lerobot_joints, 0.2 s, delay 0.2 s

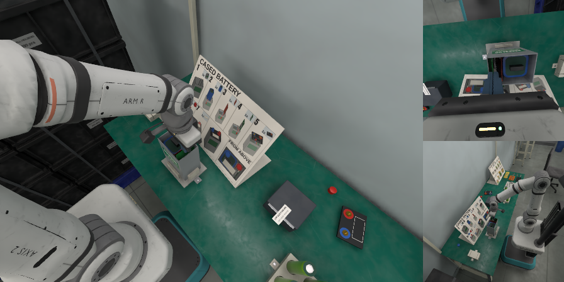R joints -10 -1 133 0 47 14, 388 55 1005, 0 0 -100, 7 100 0, 1. Torso joints 480. Base. Camera 228 -207 1537, 37 35 -86, 69 -73 0
{"j1.pos": -9.6, "j2.pos": -0.6, "j3.pos": 133.1, "j4.pos": -0.2, "j5.pos": 47.4, "j6.pos": 13.9, "grip.pos": 1, "t1.pos": 480.0, "forward.pos": 0.0, "left.pos": 0.0, "turn_left.pos": 0.0}

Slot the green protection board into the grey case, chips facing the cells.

{"j1.pos": -9.7, "j2.pos": 0.7, "j3.pos": 134.1, "j4.pos": -0.2, "j5.pos": 45.4, "j6.pos": 14.0, "grip.pos": 0, "t1.pos": 480.0, "forward.pos": 0.1, "left.pos": 0.0, "turn_left.pos": 0.0}
